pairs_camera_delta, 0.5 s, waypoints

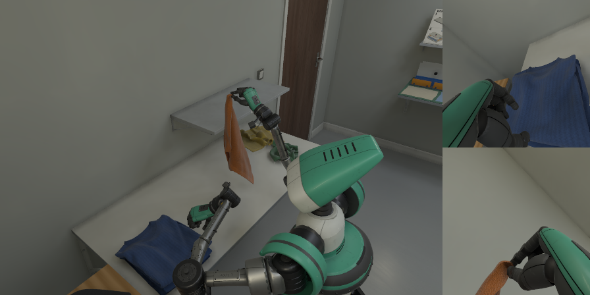R 56 -241 1431, -71 -22 66, -12 -89 -43, 0, tips 16 40 124, 17 53 126, 6 45 63, -10 43 56, -22 42 51. L -97 322 1283, -15 83 53, 98 18 0, 25, tips 14 -19 124, 15 -74 125, 6 -43 74, -10 -40 66, -21 -39 59. Base. Camera 1170, -2 -85 -53

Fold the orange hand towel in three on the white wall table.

R: position x=-1 y=+0 z=+0 thumb thumb_x=+3 thumb_y=+25 thumb_z=-11 index index_x=+5 index_y=-29 index_z=-14 middle middle_x=+0 middle_y=+0 middle_z=+0 ring ring_x=+0 ring_y=+0 ring_z=+0 little little_x=+0 little_y=+0 little_z=+0 | L: position x=+0 y=+0 z=+0 grip=-1 thumb thumb_x=+0 thumb_y=+0 thumb_z=+0 index index_x=+0 index_y=+0 index_z=+0 middle middle_x=+0 middle_y=+0 middle_z=+0 ring ring_x=+0 ring_y=+0 ring_z=+1 little little_x=+0 little_y=+0 little_z=+1 | base forward=+0 left=+0 turn_left=+0.0
